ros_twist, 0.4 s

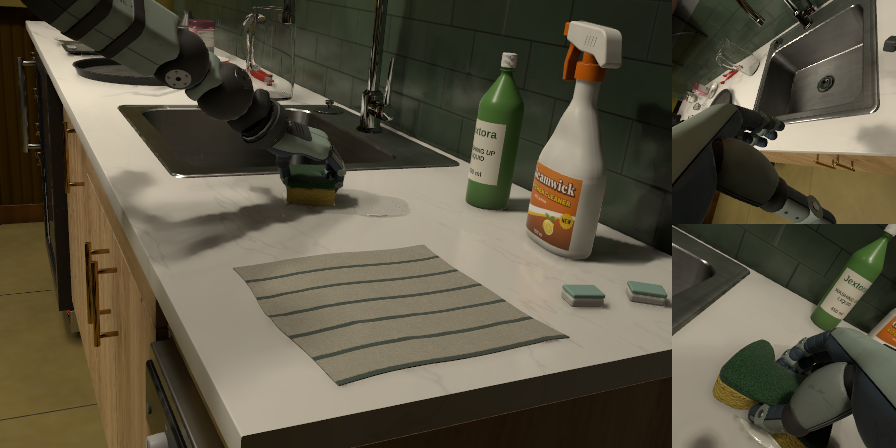R 720 -349 929, 43 4 -90, 52 -83 20, 38, tips 13 14 105, 17 64 105, 4 64 106, -11 68 102. L 560 -50 1177, 0 0 -100, -100 0 0, 81, tips 13 10 103, 18 -89 104, 3 -89 105, -11 -90 102. Camera -187 -701 1212, 89 30 -33, 35 -94 8

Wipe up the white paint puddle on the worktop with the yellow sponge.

right_twist: {linear: {x: -0.018, y: -0.054, z: 0.070}, angular: {x: 0.00, y: 0.00, z: 0.00}}
right_gripper: {position: 0.023}
right_thumb: {thumb_x: 0.000, thumb_y: 0.000, thumb_z: 0.000}
right_index: {index_x: 0.000, index_y: 0.000, index_z: 0.000}
right_middle: {middle_x: 0.000, middle_y: 0.000, middle_z: 0.000}
right_ring: {ring_x: 0.000, ring_y: 0.000, ring_z: 0.000}
left_twist: {linear: {x: 0.000, y: 0.001, z: 0.000}, angular: {x: 0.00, y: 0.00, z: 0.00}}
left_gripper: {position: 0.081}
left_thumb: {thumb_x: 0.000, thumb_y: 0.000, thumb_z: 0.000}
left_index: {index_x: 0.000, index_y: 0.000, index_z: 0.000}
left_middle: {middle_x: 0.000, middle_y: 0.000, middle_z: 0.000}
left_ring: {ring_x: 0.000, ring_y: 0.000, ring_z: 0.000}
